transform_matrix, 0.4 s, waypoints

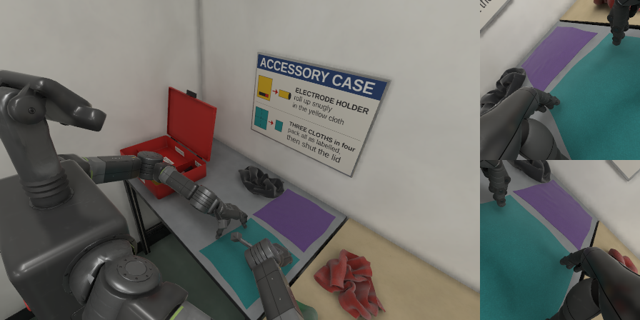R 416 -288 845, 0 0 -100, 100 5 0, 96, tips 15 -12 123, 21 104 125, 4 107 125, -12 107 122, -27 101 104. L 438 -90 843, 0 0 -100, -96 29 0, 96, tips 15 12 123, 21 -104 125, 4 -106 126, -13 -107 122, -28 -104 102. Base. Camera -5 -482 1559, 64 54 -55, 67 -74 5
right matrix: -0.053 0.999 0.002 0.416 0.999 0.053 -0.002 -0.288 -0.002 0.002 -1.000 0.845; gripper: 0.096; thumb: 0.015 -0.012 0.123; index: 0.021 0.104 0.125; middle: 0.004 0.107 0.125; ring: -0.012 0.107 0.122; little: -0.027 0.101 0.104
left matrix: -0.294 -0.956 0.002 0.438 -0.956 0.294 0.004 -0.090 -0.005 -0.001 -1.000 0.843; gripper: 0.096; thumb: 0.015 0.012 0.123; index: 0.021 -0.104 0.125; middle: 0.004 -0.106 0.126; ring: -0.013 -0.107 0.122; little: -0.028 -0.104 0.102
base: 0.000 0.000 0.000

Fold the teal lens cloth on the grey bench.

right matrix: -0.052 0.999 0.009 0.416 0.999 0.052 0.008 -0.291 0.008 0.010 -1.000 0.820; index: 0.021 0.106 0.124; little: -0.028 0.105 0.102
left matrix: -0.294 -0.956 0.003 0.440 -0.956 0.294 0.004 -0.092 -0.005 -0.001 -1.000 0.818; thumb: 0.015 0.011 0.123; index: 0.021 -0.106 0.124; middle: 0.004 -0.106 0.125; ring: -0.013 -0.106 0.122
